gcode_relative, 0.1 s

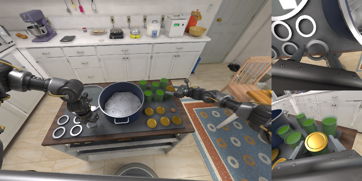R 696 -252 97, 58 69 -44, 77 -64 0, 81. L 391 288 87, 0 0 -100, -21 -98 0, 72. Camera 129 3 685, 68 3 -73, 4 -100 0

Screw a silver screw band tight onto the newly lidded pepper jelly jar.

T1 G91 G1 X0.1 Y0.4 Z-6.4 A2.7 B-2.3 C0.0 S80.6
T2 G91 G1 X4.1 Y-9.2 Z18.5 A-0.1 B-0.1 C-2.3 S62.5
